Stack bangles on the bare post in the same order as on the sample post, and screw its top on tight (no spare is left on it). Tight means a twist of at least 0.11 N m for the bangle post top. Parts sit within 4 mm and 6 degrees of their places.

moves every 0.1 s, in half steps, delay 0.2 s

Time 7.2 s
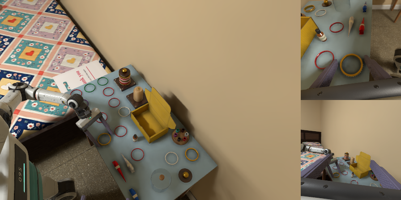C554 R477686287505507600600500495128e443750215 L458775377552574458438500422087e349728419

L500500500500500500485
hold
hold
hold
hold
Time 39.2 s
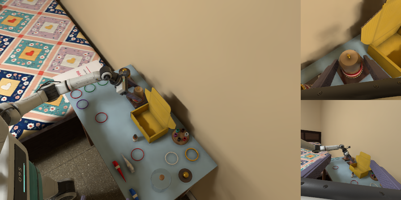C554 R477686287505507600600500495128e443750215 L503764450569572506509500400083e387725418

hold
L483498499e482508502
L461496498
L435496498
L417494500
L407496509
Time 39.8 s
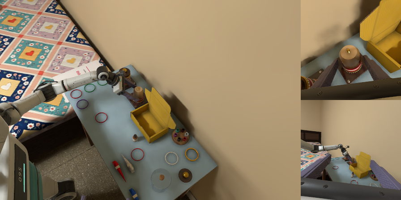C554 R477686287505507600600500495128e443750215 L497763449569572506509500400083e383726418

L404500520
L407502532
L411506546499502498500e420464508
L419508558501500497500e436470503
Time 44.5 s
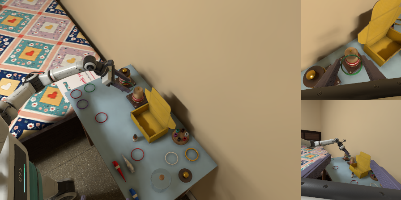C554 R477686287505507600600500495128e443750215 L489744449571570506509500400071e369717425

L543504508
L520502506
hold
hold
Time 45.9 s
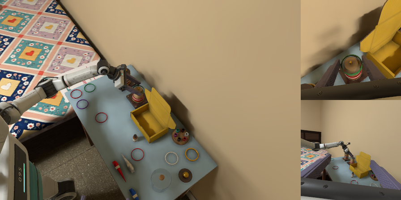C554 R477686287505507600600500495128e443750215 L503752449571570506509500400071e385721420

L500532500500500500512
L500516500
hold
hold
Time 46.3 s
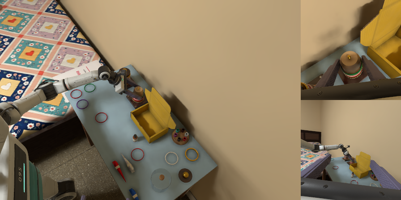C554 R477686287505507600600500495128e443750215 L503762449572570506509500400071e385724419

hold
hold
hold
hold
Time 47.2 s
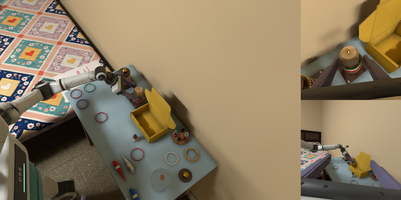C554 R477686287505507600600500495128e443750215 L496761449572570507509500400083e380725420

L416510442499492503500
L420516432499492503500
L419518431498492504500
L419516431498490504500
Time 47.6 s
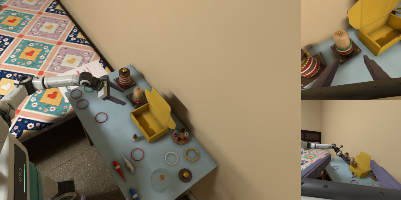C554 R477686287505507600600500495128e443750215 L477762439570570511514501401083e358721424

L421516431499490506500
L431516435498492504500
L439514441498494504500e454504484
L450512454498494504500e454544472
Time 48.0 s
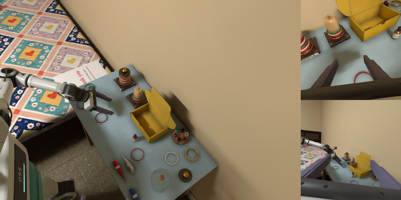C554 R477686287505507600600500495128e443750215 L460766424567572515521501402083e342708425

L460508471
L477504482501498502500
L490502492
hold
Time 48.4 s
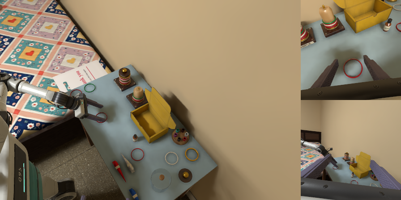C554 R477686287505507600600500495128e443750215 L450768415566574517525500403083e333712421

hold
L501518502
L503534501
L503534501
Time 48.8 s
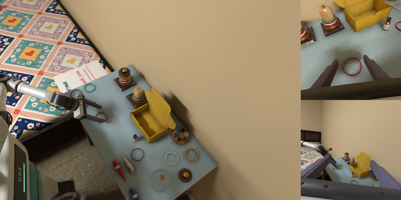C554 R477686287505507600600500495128e443750215 L449768414565574517525501403083e332713420

L500528500
hold
hold
L500500500
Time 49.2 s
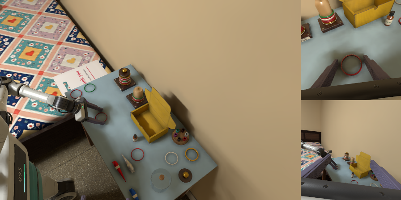C554 R477686287505507600600500495128e443750215 L450775414565574517525501403083e333717419

L500502500500500500485
hold
hold
hold
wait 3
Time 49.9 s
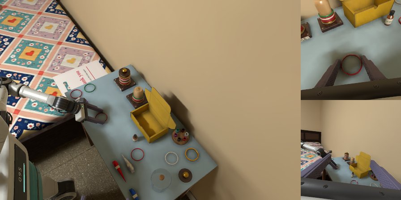C554 R477686287505507600600500495128e443750215 L450775414565574517525500403071e333717419

L500500500500500500496
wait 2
L500482500
L504460502e505468516
L520442513
L539434525498504501500
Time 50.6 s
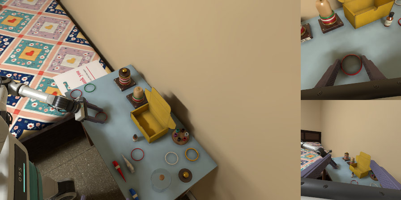C554 R477686287505507600600500495128e443750215 L450773414565574517525500403071e332716419

L548444531498506501500
L547460534500506500500e538478519
L548466536502504499500e534534502
L558464539501506497500e551564494
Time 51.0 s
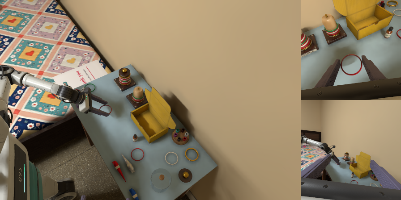C554 R477686287505507600600500495128e443750215 L458760420565574515522500403071e340704425

L571458545501508497500e568562495
L578454548500508500500
L580450552502508499500
L582456555501506497500
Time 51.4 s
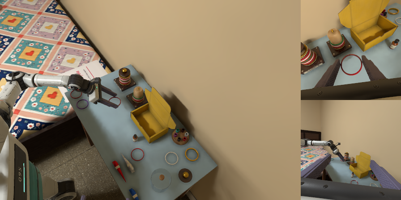C554 R477686287505507600600500495128e443750215 L472752429566574511517500401071e351714425

L583466557501506497500
L585478556502506499500
L581490553502504499500
L564500545503502498500
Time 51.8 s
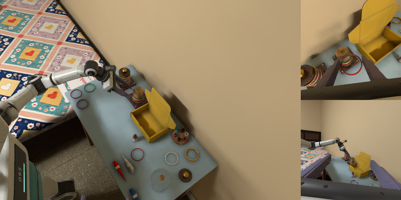C554 R477686287505507600600500495128e443750215 L490744441567574507511499401071e372720424

L543504534503500498500
L523502521
L508500509
hold
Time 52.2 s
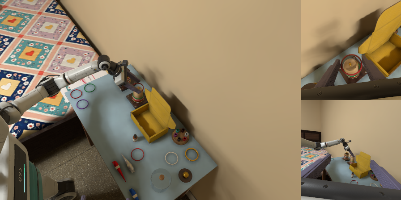C554 R477686287505507600600500495128e443750215 L502744449567574506509500400071e389718421

hold
L501508502499500503500
L501516502498500508500
L503524501498500508500
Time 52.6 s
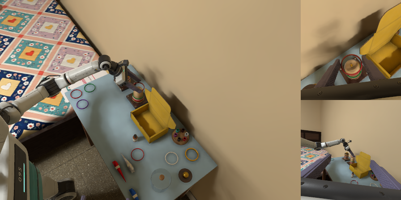C554 R477686287505507600600500495128e443750215 L503745449567574507509501400071e390717420

L501530502500500504500
L500534500501500502500
L500536500
L500538500
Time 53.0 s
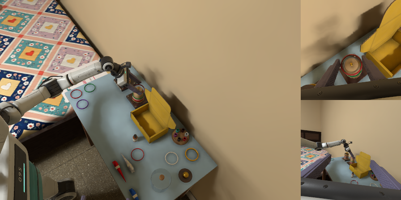C554 R477686287505507600600500495128e443750215 L503750450563577506509500400071e393717419

L500540500
L500534500
L500524500500500500512
hold
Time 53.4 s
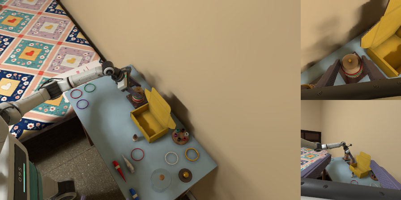C554 R477686287505507600600500495128e443750215 L503759450563577506509500400071e392720418

L500504500
hold
hold
hold
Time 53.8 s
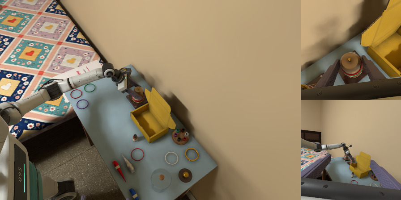C554 R477686287505507600600500495128e443750215 L503761450563577506509500400081e392721418

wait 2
L490482499
L477460498
L463436497
L455422493e465484520
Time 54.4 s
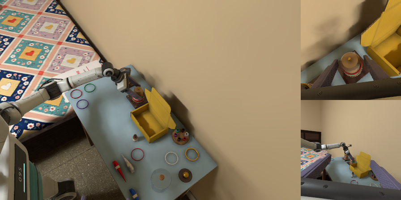C554 R477686287505507600600500495128e443750215 L502758450563577506509501400083e391721418

L461420475500502500500
L477436453498504501500
L507476429498506501500
L537512413500508500500
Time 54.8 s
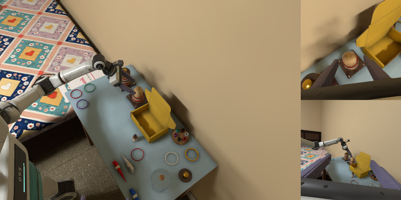C554 R477686287505507600600500495128e443750215 L493742446564577506508501400083e383718422

L551530404500508500500
L555526404499508498500
L555522404499508498500
L556520405500506500500
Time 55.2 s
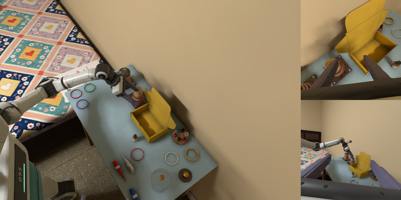C554 R477686287505507600600500495128e443750215 L501744426564577502503500400083e387720420

L557516407500506500500
L560508408499506498500
L561500410499504498500
L564494410500504500500
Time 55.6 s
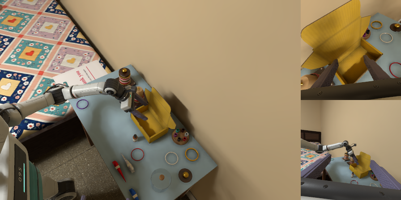C554 R477686287505507600600500495128e443750215 L514748405564577499498500400083e399723413

L565496412e568494443
L566500414e564494436
L565514416499502498500
L564528417
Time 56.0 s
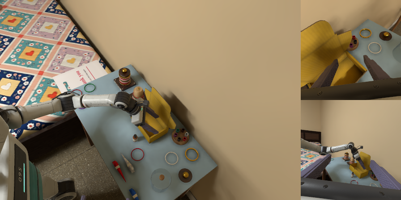C554 R477686287505507600600500495128e443750215 L528748385564577497496500400083e414722402

L559544421501500497500
L554554424
L548560430
L543562437
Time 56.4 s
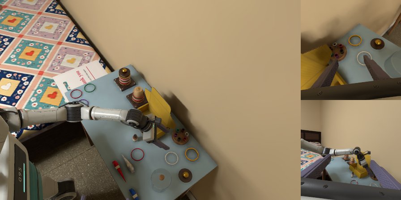C554 R477686287505507600600500495128e443750215 L541755367564577497495500400083e426721387

L531552455
L520534471
L509518487
hold
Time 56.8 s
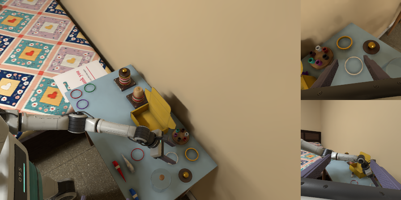C554 R477686287505507600600500495128e443750215 L550767355564577497495500400083e432719372

hold
hold
L500518500
L500532500
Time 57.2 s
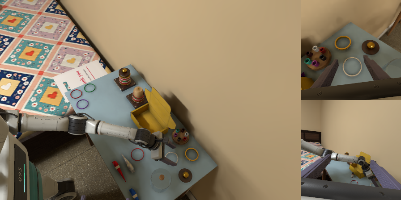C554 R477686287505507600600500495128e443750215 L550768354565576497495500400083e433719370

L500534500
L500526500
L498516501
hold
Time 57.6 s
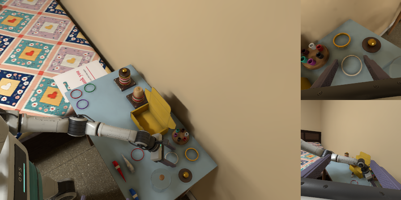C554 R477686287505507600600500495128e443750215 L550774354565576497495500400083e433720369

L500500500
L500500500500500500485
hold
hold
hold
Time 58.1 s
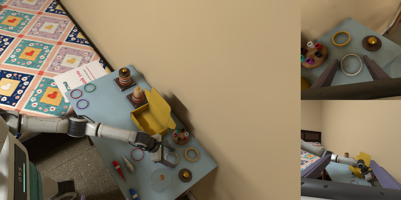C554 R477686287505507600600500495128e443750215 L550775354565576497495500400083e433721368

hold
hold
L500480500500500500496
L498458504
L486436516500496500500
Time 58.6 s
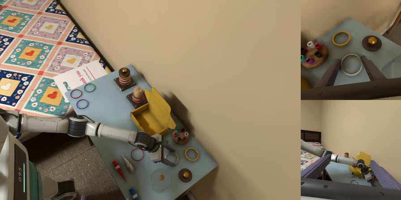C554 R477686287505507600600500495128e443750215 L550775354565576497495500400071e433721368

L471426530500492500500
L454430550500488500500
L443442567498486501500
L439456576498490501500
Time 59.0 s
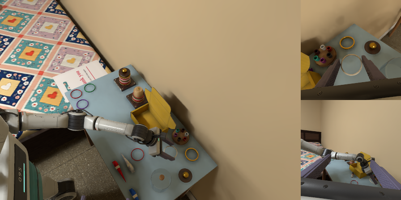C554 R477686287505507600600500495128e443750215 L546760359565576500499500400071e431720376

L437464580501494502500
L436474583501496502500
L437480587
L438488589
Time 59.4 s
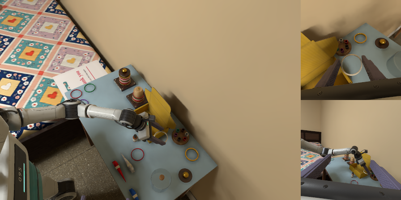C554 R477686287505507600600500495128e443750215 L532751375565576504506500400071e422723392

L439490588498502501500
L439490588
L440490589500502500500
L443492590
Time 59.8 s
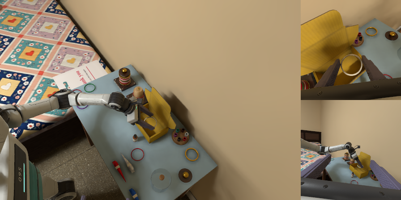C554 R477686287505507600600500495128e443750215 L518748395565576504506500400071e408723406

L446492591e442492536
L450490593e448490530
L452492596
L459492599501500502500
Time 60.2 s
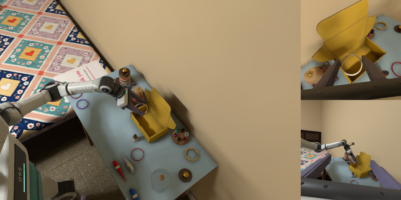C554 R477686287505507600600500495128e443750215 L506746415565576503505500400071e394722417

L468494600
L489496599500496500500
L508500592500494500500
L523502563502494499500
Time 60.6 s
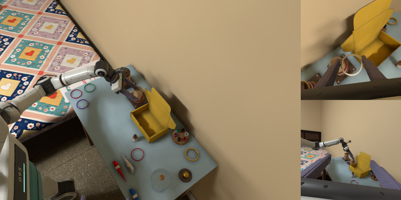C554 R477686287505507600600500495128e443750215 L498744437564576503505500400071e385718422

L527502535
L517502515503496501500
hold
L502500499
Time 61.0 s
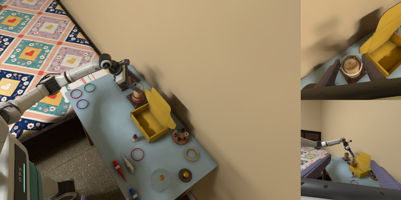C554 R477686287505507600600500495128e443750215 L502744449565576506508500400071e391715421

hold
L502502499
L500514500
L500526500
L500534500
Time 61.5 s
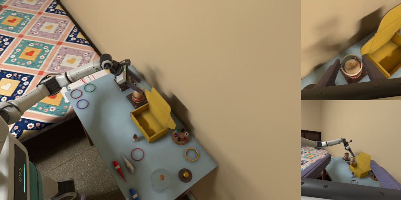C554 R477686287505507600600500495128e443750215 L503744450564576507509501400071e392715421

L500538500
L500538500
L500540500
L500534500
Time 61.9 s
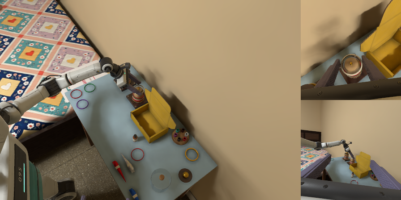C554 R477686287505507600600500495128e443750215 L503751450564576506509501400071e391717420

L500526500500500500512
L500514500
hold
hold
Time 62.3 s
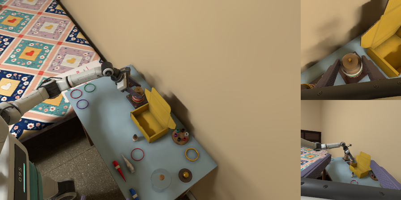C554 R477686287505507600600500495128e443750215 L503759450564576506509501400071e390720419

hold
hold
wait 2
L482498497
L460498497
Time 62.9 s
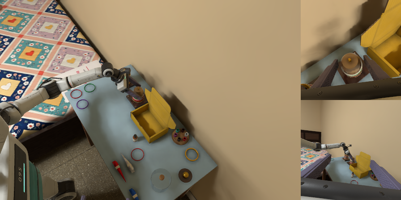C554 R477686287505507600600500495128e443750215 L503759450564576506509501400083e390720419

L434500497
L415502497497502499500e406502519
L401506501
L396510504499502498500
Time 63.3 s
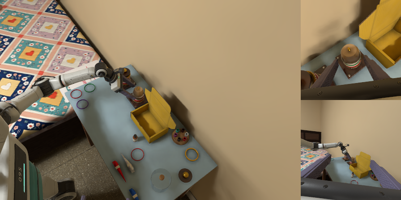C554 R477686287505507600600500495128e443750215 L492759449564576507509501400083e380721422

L397510506
L398510507500502500500e392410516
L406510505500504500500e414360517
L414510502499504498500
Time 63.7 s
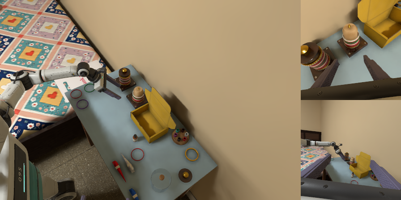C554 R477686287504507600600500495128e443750215 L469761450566575506508500400083e356714426

L415510504e472342494
L411508509
L404506513499500498500
L399510512499502498500e450460473
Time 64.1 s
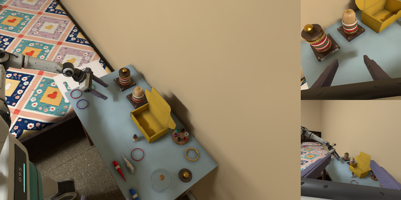C554 R477686287505507600600500495128e443750215 L450763451566575505506501400083e343681428

L398514510e444478471
L397516508500502500500
L399514505
L402512505499502498500
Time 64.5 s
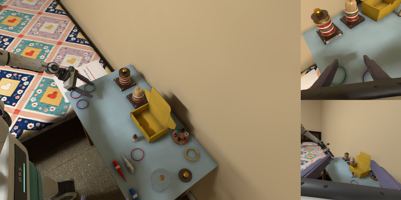C554 R477686287505507600600500495128e443750215 L428765454567574505506501400083e332670422

L418512504
L441510504
L464506503
L484504501
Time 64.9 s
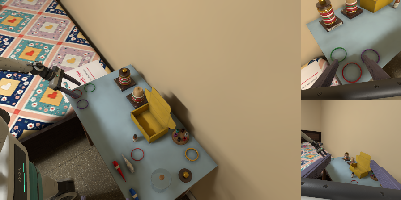C554 R477686287505507600600500495128e443750215 L408768455569573504505500400083e319671414

L496502500
hold
hold
L503516501500502500500
L504532502
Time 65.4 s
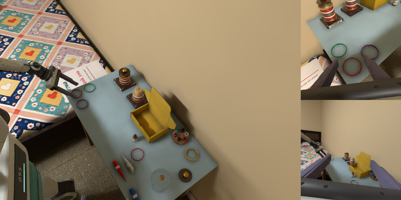C554 R477686287505507600600500495128e443750215 L405768455568573504505500400083e317671413

L501534502
L500526500
L500514500
hold
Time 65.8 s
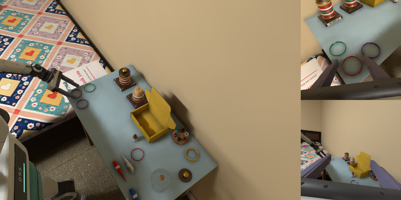C554 R477686287505507600600500495128e443750215 L405773456568573503504500400083e318675415

hold
L500500500500500500485
hold
hold
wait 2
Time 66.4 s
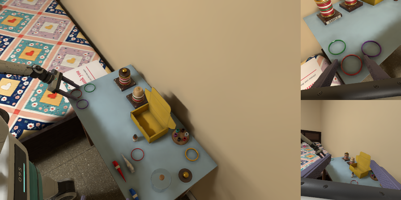C554 R477686287505507600600500495128e443750215 L405775456568573503504500400083e319676415

hold
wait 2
L500482500
L504462500
L524448501
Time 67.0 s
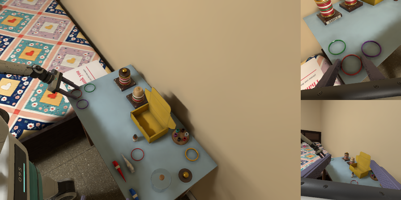C554 R477686287505507600600500495128e443750215 L405775456568573503504500400070e319676415

L550442501
L577450501500498500500
L593464501
L600470501
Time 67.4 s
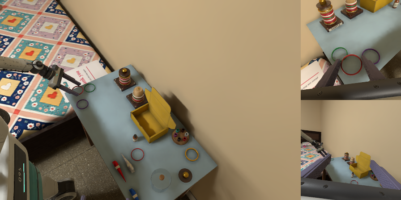C554 R477686287505507600600500495128e443750215 L411765456568573503504500400070e320670415

L601470503500498500500
L600468501
L598468502
L588472501501498497500
